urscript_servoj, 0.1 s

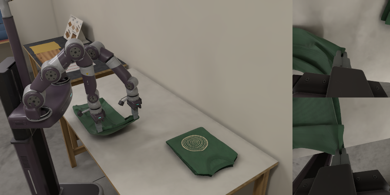R joints -18 42 -1 135 6 2 -20, 337 -99 165, 1 1 -100, 52 -85 0, 5. L joints -19 56 10 73 0 40 50, 535 28 163, 2 0 -100, 52 -85 1, 5. Torso joints 823. Base. Camera 719 -1435 1137, -7 86 -50, 100 4 -6
servoj([-0.3119, 0.7406, -0.0101, 2.3621, 0.1074, 0.0375, -0.3444]) # right
rq_move(241) # right
servoj([-0.3285, 0.9727, 0.1817, 1.2664, -0.0035, 0.7019, 0.8787]) # left
rq_move(242) # left
set_torso([0.823])
set_base([0.000, 0.000, 0.0000])

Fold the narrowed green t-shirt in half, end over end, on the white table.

servoj([-0.3288, 0.6667, -0.0495, 2.4003, -0.0395, 0.1160, -0.1806]) # right
rq_move(248) # right
servoj([-0.3230, 0.9078, 0.1766, 1.3042, -0.0009, 0.7313, 0.8719]) # left
rq_move(248) # left
set_base([0.000, 0.000, -0.0003])
